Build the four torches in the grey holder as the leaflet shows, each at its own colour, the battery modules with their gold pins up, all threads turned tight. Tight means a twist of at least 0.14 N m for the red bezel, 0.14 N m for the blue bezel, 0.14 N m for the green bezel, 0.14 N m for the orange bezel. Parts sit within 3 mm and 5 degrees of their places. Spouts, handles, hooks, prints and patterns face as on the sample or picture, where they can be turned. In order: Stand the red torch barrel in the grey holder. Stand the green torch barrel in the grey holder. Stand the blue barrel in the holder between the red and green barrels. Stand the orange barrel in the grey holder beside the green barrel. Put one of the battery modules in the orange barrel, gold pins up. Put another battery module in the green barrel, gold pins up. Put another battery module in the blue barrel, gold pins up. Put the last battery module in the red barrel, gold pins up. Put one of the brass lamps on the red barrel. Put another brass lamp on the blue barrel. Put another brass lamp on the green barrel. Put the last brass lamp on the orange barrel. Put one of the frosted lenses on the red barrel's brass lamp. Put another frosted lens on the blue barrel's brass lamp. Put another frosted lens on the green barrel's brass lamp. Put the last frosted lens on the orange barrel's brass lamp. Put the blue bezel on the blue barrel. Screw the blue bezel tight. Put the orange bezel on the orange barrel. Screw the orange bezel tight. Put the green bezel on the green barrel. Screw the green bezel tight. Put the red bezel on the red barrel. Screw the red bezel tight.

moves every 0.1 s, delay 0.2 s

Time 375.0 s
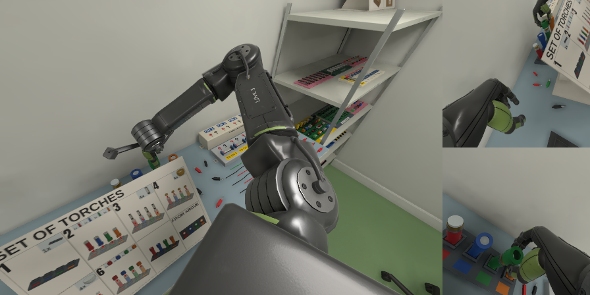C544 R435617352502600501445500584031t515523624i523570625m506568625r490542559l478541553e514535356 L360597258500600500497500400013t515473624i515434625m507456574r490460566l479461560e389547166 E441544

R501507500e497510501
R501504499e499506501
hold
hold
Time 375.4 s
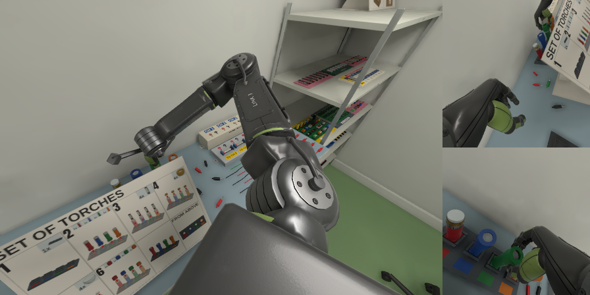C545 R435622352502600501445500584031t515523624i523570625m506568625r490542559l478541553e513540357 L360597258500600500497500400013t515473624i515434625m507456574r490460566l479461560e389547166 E441544

Rt501507499m500498499
R501499500500502500500
R501499499500513500500e490508500
R500499499500525500500
